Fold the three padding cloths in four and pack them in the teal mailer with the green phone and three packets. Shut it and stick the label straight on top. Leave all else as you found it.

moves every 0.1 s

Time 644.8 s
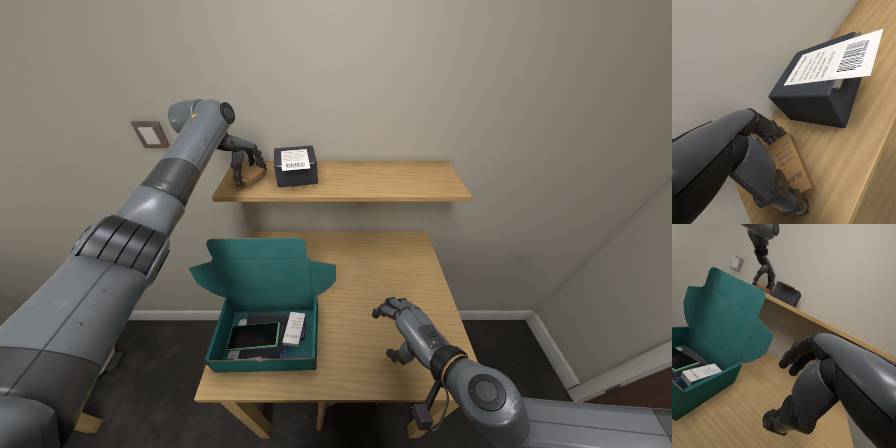C542 R527634308465588533479458588063t517507623i527586625m506586625r484587621e627566248 L435600413501600501456501410082t517502624i528402626m506404624r483408621e427568305 E500542

L496480491
L496482492
L498490495
L499496498
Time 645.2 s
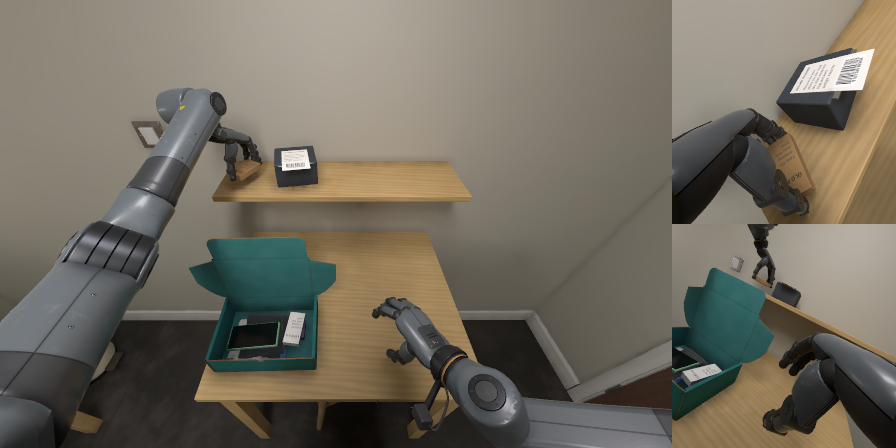C542 R527634308465588533479458588063t517507623i527586625m506586625r484587621e627566248 L434593410501600501456502410082t517502624i528402626m506404624r483408621e423569304 E500542

hold
hold
L498498493500501500500
L496496485
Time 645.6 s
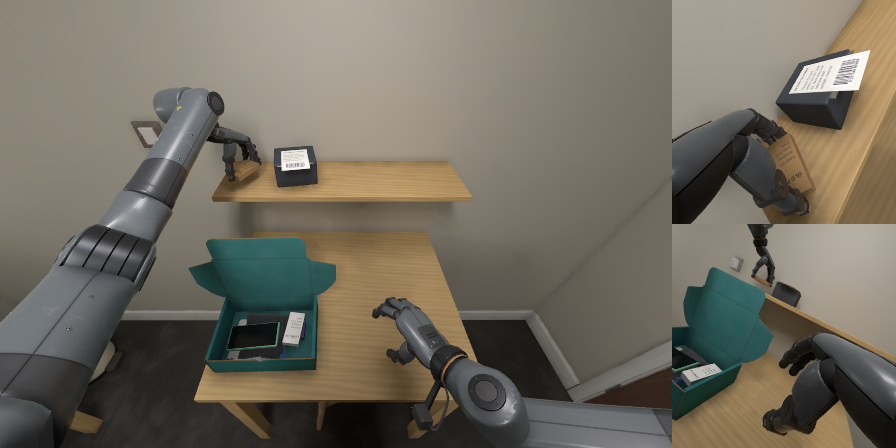C542 R527634308465588533479458588063t517507623i527586625m506586625r484587621e627566248 L433593409501600501455501411082t517502624i528402626m506404624r483408621e421570303 E500542

L494496481501501500500
L494495479501502500500
L494495477
L494495475500502499500
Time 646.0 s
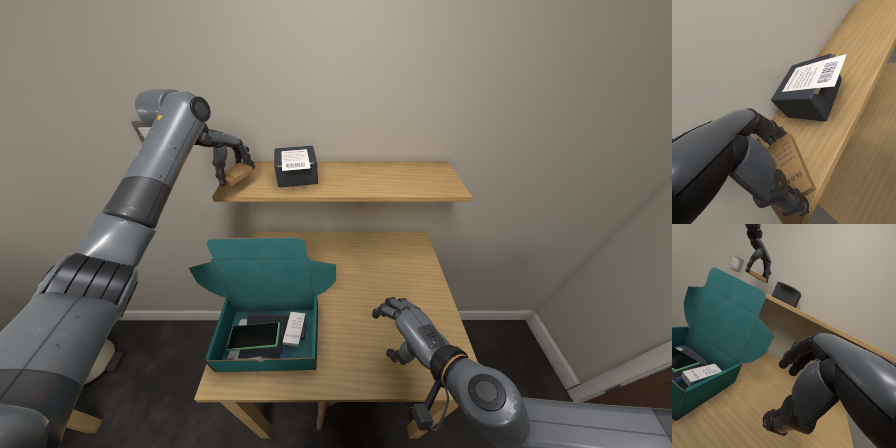C542 R527634308465588533479458588063t517507623i527586625m506586625r484587621e627566248 L431591399501600503453503412082t517502624i528402626m506404624r483408621e414578297 E500542

L495495474501502499500
L495495472501502499500
L495497469500502499500
L496497468500502499500
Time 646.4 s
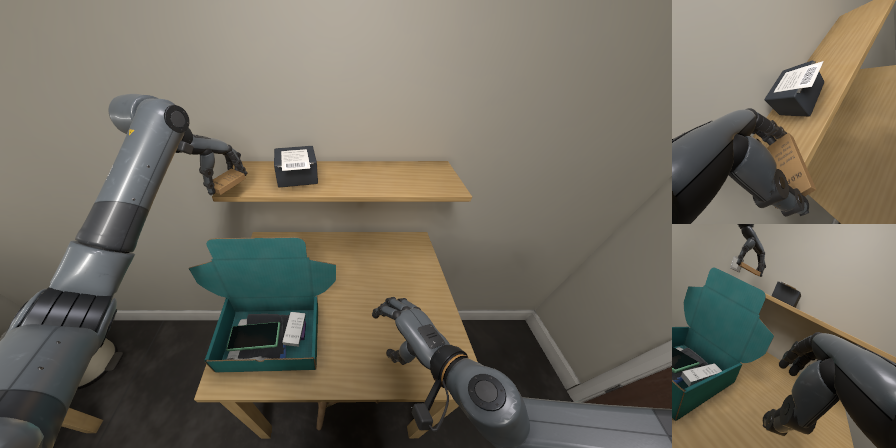C542 R527634308465588533479458588063t517507623i527586625m506586625r484587621e627566248 L429589386502600504451505413082t517502624i528402626m506404624r483408621e407586289 E500542

L498498467500502499500
L499499465500502500500
L499500463500502500500t499491500i500503500
L500501462500502499500
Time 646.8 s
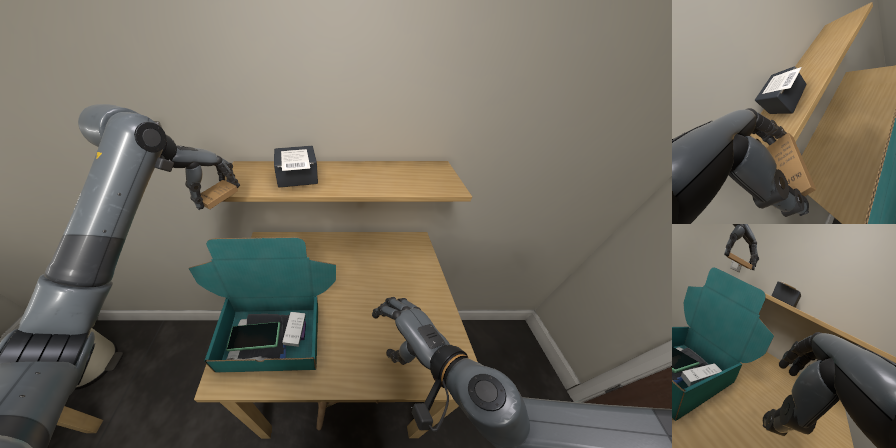C542 R527634308465588533479458588063t517507623i527586625m506586625r484587621e627566248 L428589370503600506448506415081t516501624i528403626m506404624r483408621e401593279 E500542

L500501461500502499500
L500501459500502499500
L501501459
L502501459500502499500
